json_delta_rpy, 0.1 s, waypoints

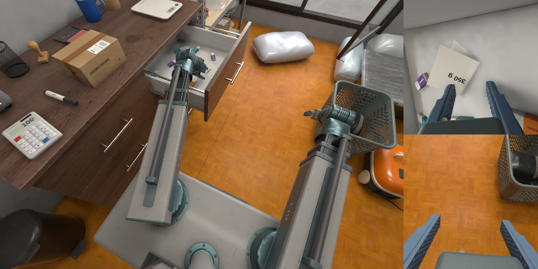R 644 -235 39, 64 -7 -77, -3 -100 7, 80. L 685 336 38, 63 -5 -77, -77 -4 -63, 40. Camera 21 29 667, 45 22 -87, 44 -90 0

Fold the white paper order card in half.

{"right": {"position": {"x": 0.1, "y": 0.0, "z": -0.3}, "rotation": {"roll": -0.2, "pitch": 0.1, "yaw": 0.0}}, "left": {"position": {"x": 7.2, "y": -1.1, "z": 0.0}, "rotation": {"roll": -13.1, "pitch": 3.3, "yaw": 8.9}}}
